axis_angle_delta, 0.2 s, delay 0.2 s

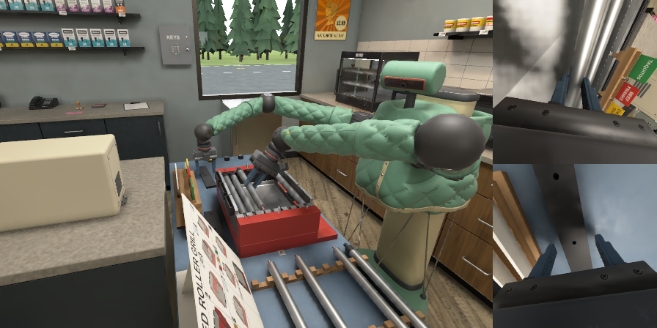R 891 -351 33, 0 1 -100, -100 -7 0, 70. L 777 54 147, 60 0 -80, 80 -1 60, 24. Base. Camera 1038 898 613, -26 -88 -40, -96 28 0

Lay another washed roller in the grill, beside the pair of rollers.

right position: 0.0 0.0 0.0; rotation: -1.00 0.05 0.06 0.1
left position: 0.0 0.1 -0.9; rotation: -0.25 -0.97 -0.02 0.6; gripper: 0.0
base: 0.0 0.0 0.0
